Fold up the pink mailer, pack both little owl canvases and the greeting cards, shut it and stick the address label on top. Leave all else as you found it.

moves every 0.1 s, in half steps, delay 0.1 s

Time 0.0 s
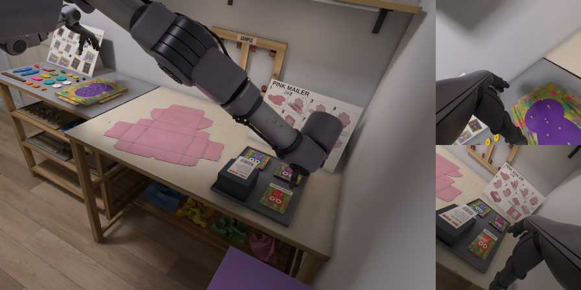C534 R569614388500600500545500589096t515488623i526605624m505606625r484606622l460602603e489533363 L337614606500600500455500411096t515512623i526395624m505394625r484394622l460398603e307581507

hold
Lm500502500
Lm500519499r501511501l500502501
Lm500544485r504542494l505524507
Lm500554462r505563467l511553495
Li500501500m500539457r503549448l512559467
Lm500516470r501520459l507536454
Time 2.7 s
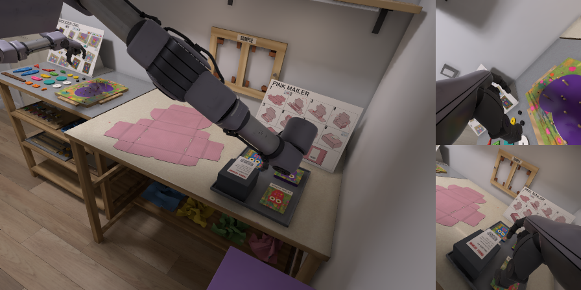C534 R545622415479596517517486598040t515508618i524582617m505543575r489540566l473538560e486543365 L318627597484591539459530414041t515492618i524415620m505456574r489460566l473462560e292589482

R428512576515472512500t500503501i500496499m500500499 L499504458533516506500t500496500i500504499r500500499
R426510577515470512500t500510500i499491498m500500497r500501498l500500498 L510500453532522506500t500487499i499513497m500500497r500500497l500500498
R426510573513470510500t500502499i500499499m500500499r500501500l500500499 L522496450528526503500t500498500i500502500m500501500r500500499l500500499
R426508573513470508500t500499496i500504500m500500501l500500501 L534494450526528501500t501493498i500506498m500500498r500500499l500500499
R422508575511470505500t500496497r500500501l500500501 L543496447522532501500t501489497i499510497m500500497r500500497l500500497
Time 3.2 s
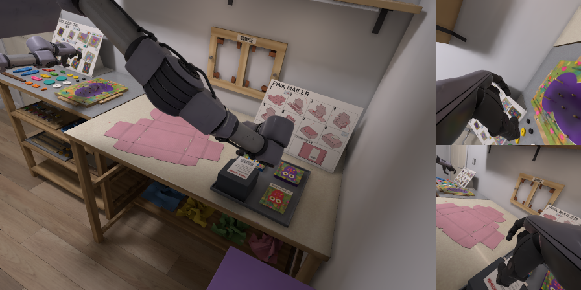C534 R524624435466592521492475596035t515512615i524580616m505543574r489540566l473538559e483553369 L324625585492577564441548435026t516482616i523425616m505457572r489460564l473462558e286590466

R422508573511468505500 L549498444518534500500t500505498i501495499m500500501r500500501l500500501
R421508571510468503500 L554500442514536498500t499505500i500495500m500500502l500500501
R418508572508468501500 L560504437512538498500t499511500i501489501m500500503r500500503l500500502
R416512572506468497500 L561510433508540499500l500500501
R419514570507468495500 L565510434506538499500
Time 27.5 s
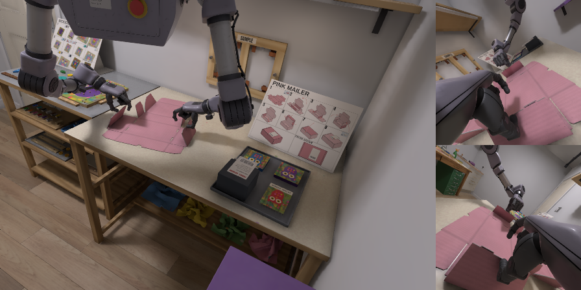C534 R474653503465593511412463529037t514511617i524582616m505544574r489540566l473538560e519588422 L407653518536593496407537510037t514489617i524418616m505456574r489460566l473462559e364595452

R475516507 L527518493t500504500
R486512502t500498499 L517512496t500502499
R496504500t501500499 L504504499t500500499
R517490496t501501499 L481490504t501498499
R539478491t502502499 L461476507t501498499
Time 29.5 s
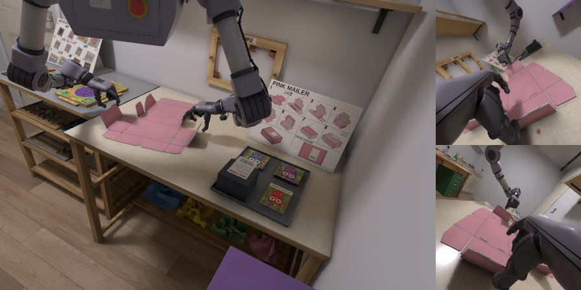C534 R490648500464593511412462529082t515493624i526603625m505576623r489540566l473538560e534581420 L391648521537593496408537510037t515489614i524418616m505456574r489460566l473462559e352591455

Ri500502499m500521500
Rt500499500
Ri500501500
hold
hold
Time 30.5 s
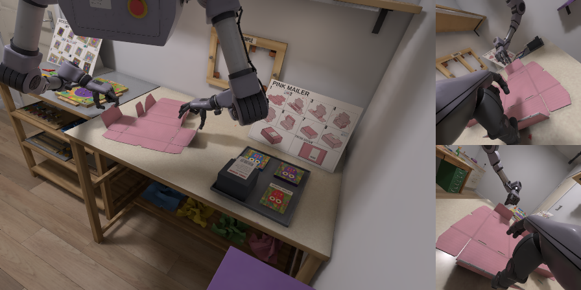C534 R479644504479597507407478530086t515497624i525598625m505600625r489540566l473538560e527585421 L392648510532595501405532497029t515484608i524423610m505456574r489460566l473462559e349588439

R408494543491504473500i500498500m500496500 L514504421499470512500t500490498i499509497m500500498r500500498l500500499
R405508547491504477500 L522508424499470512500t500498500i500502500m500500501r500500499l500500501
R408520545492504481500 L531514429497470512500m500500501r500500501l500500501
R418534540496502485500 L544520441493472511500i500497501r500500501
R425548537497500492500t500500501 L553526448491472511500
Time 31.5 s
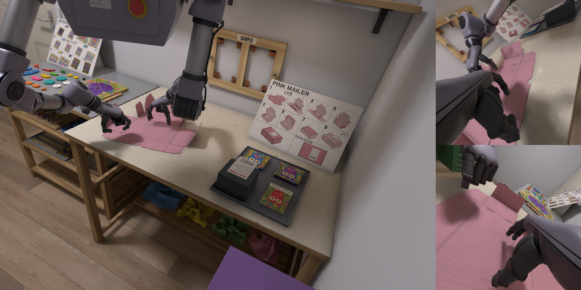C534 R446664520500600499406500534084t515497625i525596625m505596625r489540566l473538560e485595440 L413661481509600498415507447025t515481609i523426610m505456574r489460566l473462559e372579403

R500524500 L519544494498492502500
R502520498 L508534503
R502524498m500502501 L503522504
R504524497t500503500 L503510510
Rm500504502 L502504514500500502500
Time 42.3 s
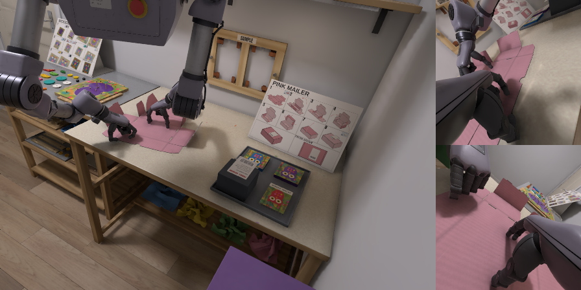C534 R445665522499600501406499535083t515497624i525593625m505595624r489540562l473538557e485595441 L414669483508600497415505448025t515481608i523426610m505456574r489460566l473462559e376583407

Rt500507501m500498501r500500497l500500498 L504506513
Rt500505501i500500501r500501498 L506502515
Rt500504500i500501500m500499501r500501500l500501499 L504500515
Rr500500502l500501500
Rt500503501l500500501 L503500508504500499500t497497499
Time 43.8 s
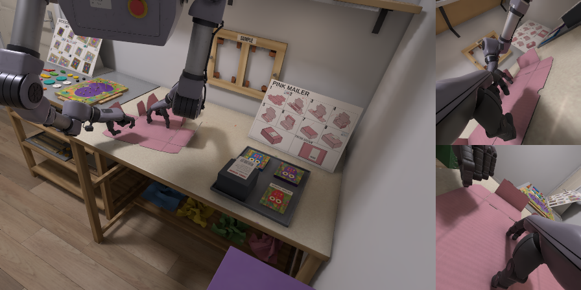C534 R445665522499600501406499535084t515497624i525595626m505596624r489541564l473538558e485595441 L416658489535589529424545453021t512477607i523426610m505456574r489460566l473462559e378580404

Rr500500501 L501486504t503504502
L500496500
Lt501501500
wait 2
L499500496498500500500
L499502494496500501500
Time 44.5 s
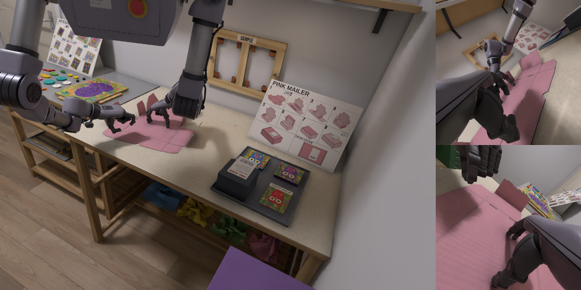C534 R445665522499600501406499535084t515496624i525595626m505595624r489541565l473537559e485595441 L416657491535589529424545454025t515481608i523426610m505456574r489460566l473462559e377580404

L499504490491500507500
L500506484486502512500
L499506480482502516500
L497508477477502519500
L495510475475502521500
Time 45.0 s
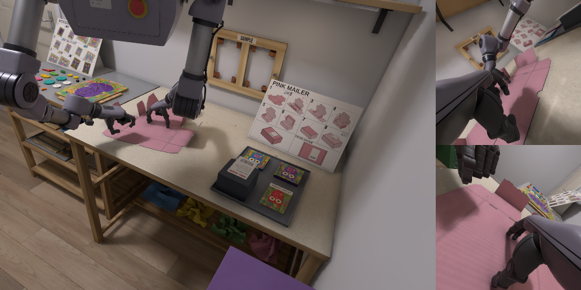C534 R445665522499600501406499535084t515496624i525595626m505595624r489541565l473537559e485595441 L415658487527595518420532450025t515481608i523426610m505456574r489460566l473462559e375579402

L495514477477504521500
L497520479477504521500
L498530486482502518500
L499540492487500510500
L500540496493500505500
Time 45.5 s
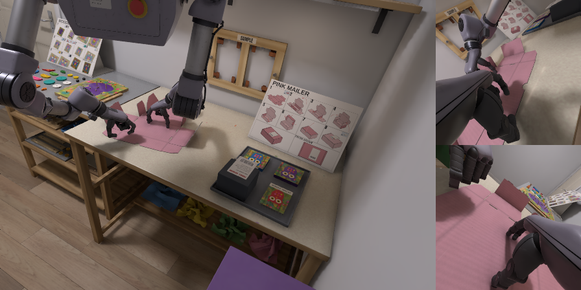C534 R445665522499600501406499535084t515496624i525595626m505595624r489541565l473537559e485595441 L414664482509600499415508448025t515481608i523426610m505456574r489460566l473462559e375581405

L502528500
L502516498
L500508498
hold
hold
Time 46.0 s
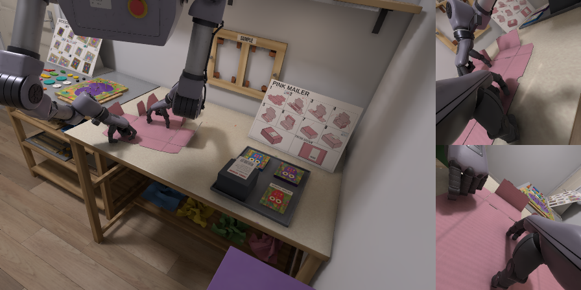C534 R445665522499600501406499535084t515496624i525595626m505595624r489541565l473537559e485595441 L414669482508600497415506447025t515481608i523426609m505456574r489460566l473462559e376582407

L501500506497500492500
L502498514496502485500
L504498517497502490500
L504500513
L505502511
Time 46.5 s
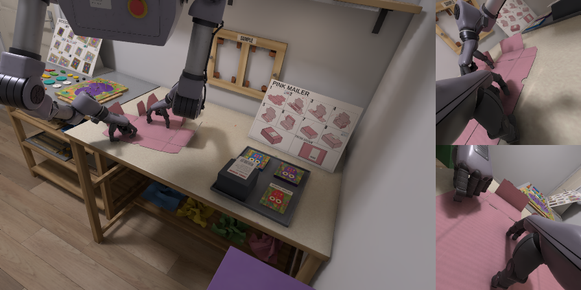C534 R445665522499600501406499535084t515496624i525595626m505595624r489541565l473537559e485595441 L415669485515599495415510448026t516483609i523426610m505456574r489460566l473462559e375585411

L504500513502500498500
L505498511511498493500
L503496508520498488500t496497499
L503496504524498487500t495496499
L503496504526498487500t494495499
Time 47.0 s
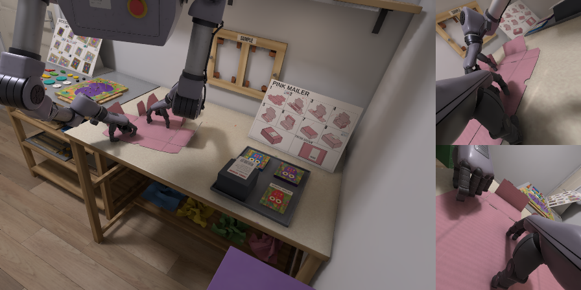C534 R445665522499600501406499535084t515496624i525595626m505595624r489541565l473537559e485595441 L415668486522597507417523449029t519485609i523426610m505456574r489460566l473462559e376584409

L503498506517498492500t494494499
Lt493493499
L503502510504500499500t493492499
Lt493492499
Lt492491499
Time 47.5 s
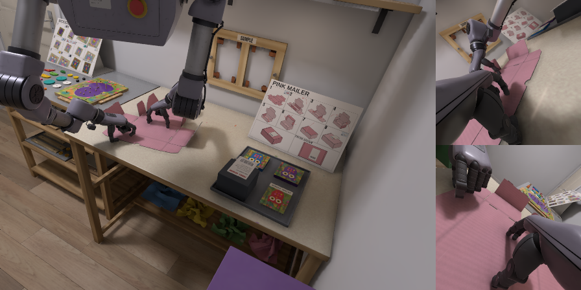C534 R445665522499600501406499535084t515496624i525595626m505595624r489541565l473537559e485595441 L415667486524596512418527449029t518485608i523426610m505456574r489460566l473462559e376583407

L503500510504500499500
L503498510513500494500t492490498
L503494508522498489500
L501492506524496487500t495489498
L501490506522496487500
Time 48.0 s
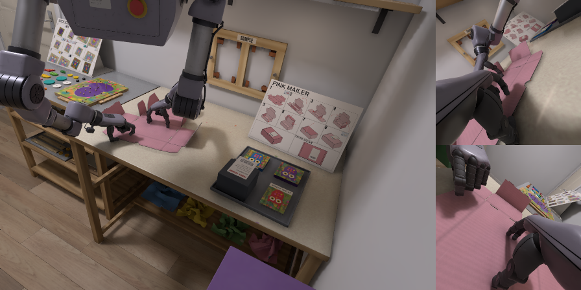C534 R445665522499600501406499535084t514496624i525596626m505595624r489541565l473537559e485595441 L414666487530592524422538451027t513483608i523426610m505456574r489460566l473462559e378582405

L501486506516500488500t497489498
L503482506509500491500
L505480511t499489499
L506478515
L508476517502502498500t500489499
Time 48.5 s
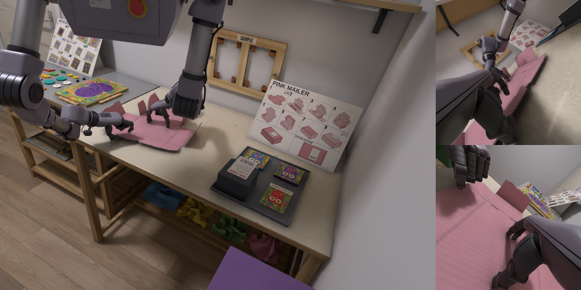C534 R445665522499600501406499535084t514496624i525596626m505595624r489541565l473537559e485595441 L414662487534590529424544452027t513483608i523426610m505456574r489460566l473462559e378581404

L508476517
L507480511500502498500t502500500
L501480504498502498500t503507501
L502488502t502508501
hold
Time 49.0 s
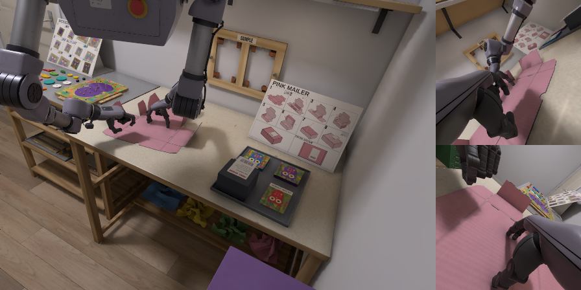C534 R445665522499600501406499535084t514496624i525596626m505595624r489541565l473537559e485595441 L416657491536589529424546453023t515479608i523426610m505456574r489460566l473462559e377581404

L500500496498500500500
hold
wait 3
L500502496
L503502494
hold
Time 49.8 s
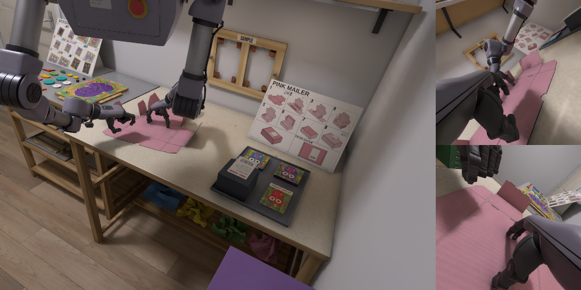C534 R445665522499600501406499535084t514496624i525596625m505596624r489541565l473537559e485595441 L416657491536589528424545453025t515481608i523426610m505456574r489460566l473462559e377581404

hold
hold
R506526485 L510506487493502505500
R506528485 L521510478487504508500
R506530485 L534512470480508514500
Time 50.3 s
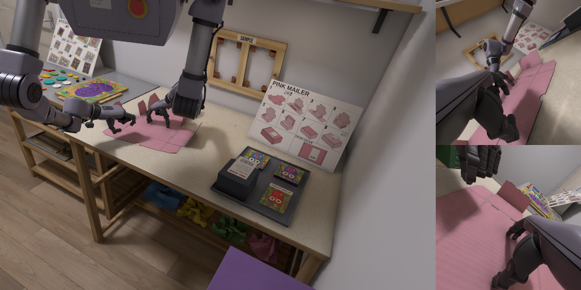C534 R445665522499600501406499535084t514496624i525596625m505595624r489541565l473537559e485595441 L418658488533591524422541452025t515481608i523426610m505456574r489460566l473462559e378580403

L541514465476510517500
L541520465473508519500
L536526470473506519500
L526530483478506515500
L519534494480504512500
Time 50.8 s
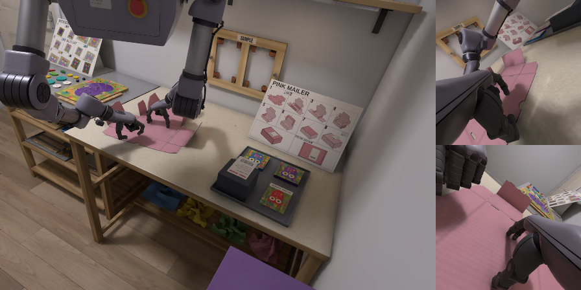C534 R445665522499600501406499535085t514496624i525596625m505595624r489541565l473537559e485595441 L426663481520598503415519451025t515481608i523426610m505456574r489460566l473462559e386581404

L510530499487502506500
L506522503492502503500
L503512506
L504504513
L506502513500500502500t500501500
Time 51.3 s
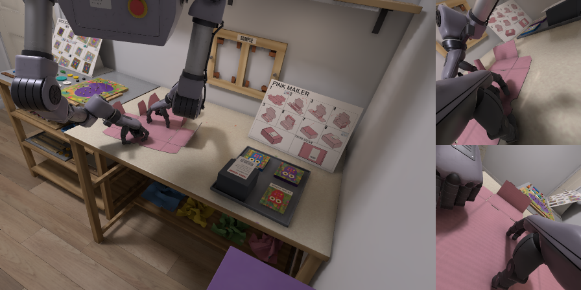C534 R445665522499600501406499535085t514496624i525596625m505595624r489541565l473537559e485595441 L428669482515599494413511452025t516482608i523426610m505456574r489460566l473462559e387584409

L506500515502500500500
L507498511511500493500
L503496506520498486500t496497500
L503494504528496483500t495496499
L501494504530496484500t494495499
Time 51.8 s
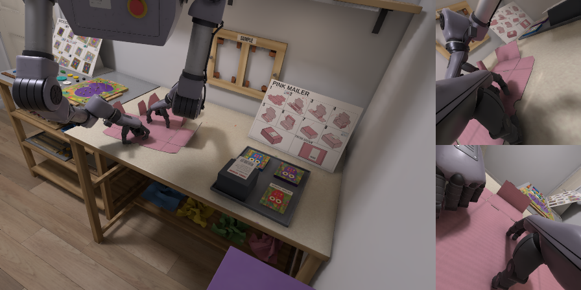C534 R445665522499600501406499535085t514496624i525595626m505595624r489541565l473537559e485595441 L429668484520598502414519452029t519485609i523426610m505456574r489460566l473462559e388583407

L502492502531496482500t493494499
L500490504529496481500t493493499
L499486506524496483500t493492499
L501482510518496484500t494491498
L500488512511498491500t494491498
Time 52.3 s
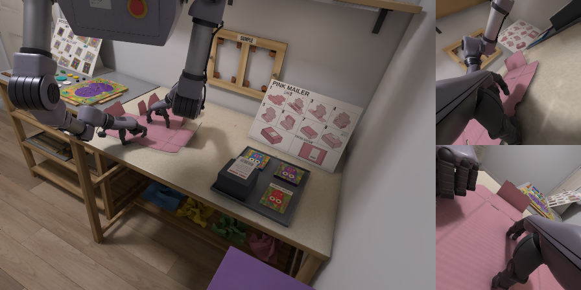C534 R445665522499600501406499535085t514496624i525596625m505595624r489541565l473537559e485595441 L429665483535590526422543455029t517485609i523426610m505456574r489460566l473462559e389581404

L502494512506500497500t493490498
Lt493490498
Lt493489498
L502494514t493488498
L504486517
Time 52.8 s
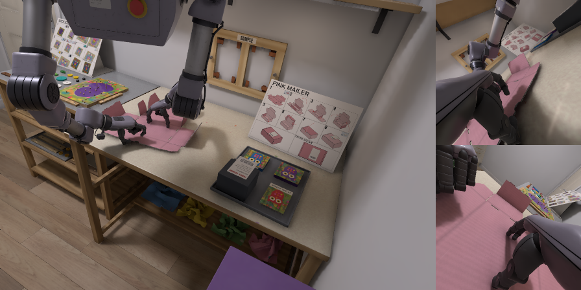C534 R445665522499600501406499535085t514496624i525596625m505595624r489541565l473537559e485595441 L429664483536589527422545455028t516484608i523426610m505456574r489460566l473462559e389581403

L505480521t494488498
L507476525t494487498
L507474527
L508474531502502498500t494486498
L510476532500504498500
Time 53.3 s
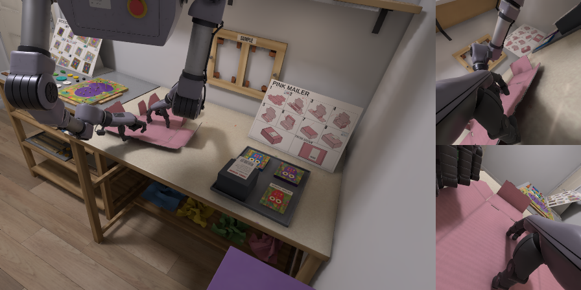C534 R445665522499600501406499535085t513496624i525596625m505595624r489541565l473537559e485595441 L429659485535590527422544455027t516483608i523426610m505456574r489460566l473462559e389579402

L509486527t493486498
hold
hold
Lt497494501
Lt498498502
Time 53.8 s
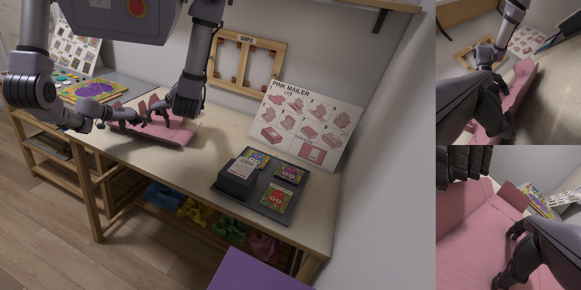C534 R445665522499600501406499535085t513495624i525595626m505595624r489541565l473537559e485595441 L429656487536590526422544456017t511473605i523426610m505456574r489460566l473462559e388579402

Lt498500504
Lt499503505
L507506505500502498500t499504506
L501506490492510503500t500505507
L489510476483516508500t501506507
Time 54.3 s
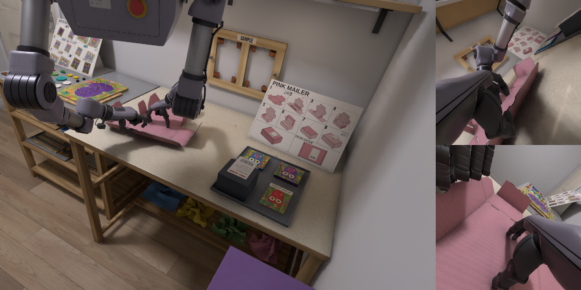C534 R445665522499600501406499535085t514495624i525595626m505595624r489541565l473537559e485595441 L429656487536590525421544456020t513476606i523426610m505456574r489460566l473462559e387580402

L465526475481522504500t501504505
L444542479482522498500t502503501
L434548494483520494500t502501498
L442540511485514494500t501500497
L463524526490508497500t501500498
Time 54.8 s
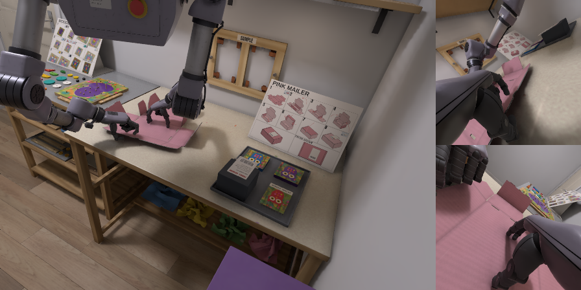C534 R445665522499600501406499535085t514496624i525596625m505595624r489541565l473537559e485595441 L418664483539592505414538465025t515481610i523426610m505456574r489460566l473462559e372585412

L482510530496506500500
L499492524498504500500
L504480519
L506470517
L508462519
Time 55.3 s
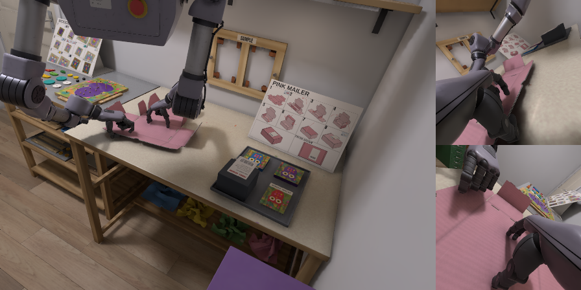C534 R445665522499600501406499535085t514496624i525596625m505595624r489541565l473537559e485595441 L415663490540592500413537466026t516482609i523425610m505456574r489460566l473462559e370588418

L511460526t499500499
L512460534t499499499
L515468544
L516476552t499497499
L517488555t498497499
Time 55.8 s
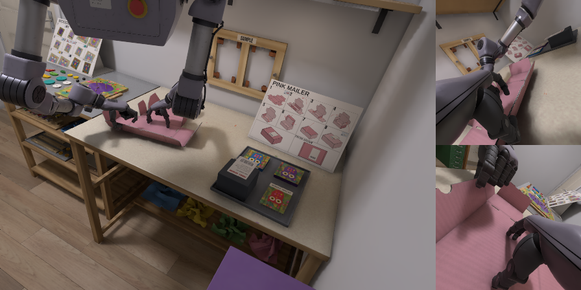C534 R445665522499600501406499535085t514496624i525596625m505595624r489541565l473537559e485595441 L418654500540592500414537466027t517484609i523425610m505456574r489460566l473462559e370590423

L516502550
L516512546t497496499
L515520540
L512524532
L511524526
